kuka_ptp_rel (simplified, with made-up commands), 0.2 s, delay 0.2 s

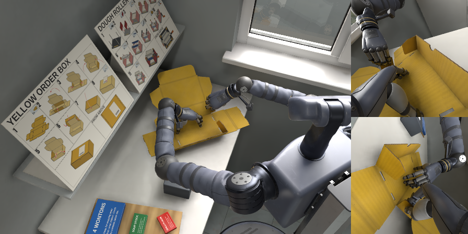R joints 54 29 -57 91 63 -59 -55, 611 -62 56, 52 -6 -85, -2 100 -8, 0, tips 13 39 124, 20 53 126, 4 50 123, -13 47 121, -27 49 109. L joints 61 24 -60 63 94 -76 -70, 587 88 14, 2 -2 -100, 14 99 -2, 96, tips 16 12 122, 21 -106 124, 3 -112 124, -13 -107 122, -28 -104 102. Torso joints 695. Base. Camera -261 660 1286, 56 -33 -76, -51 -86 0

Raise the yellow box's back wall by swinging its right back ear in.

R: PTP_REL {A1 -0.63, A2 0.86, A3 0.16, A4 2.33, A5 -1.57, A6 -0.36, A7 3.34}
L: PTP_REL {A1 -0.05, A2 0.18, A3 -0.01, A4 0.48, A5 -0.06, A6 0.06, A7 0.28}
L: GRIP(91.5)
L: SET_middle({middle_x 0.2, middle_y 1.1, middle_z 0.0})
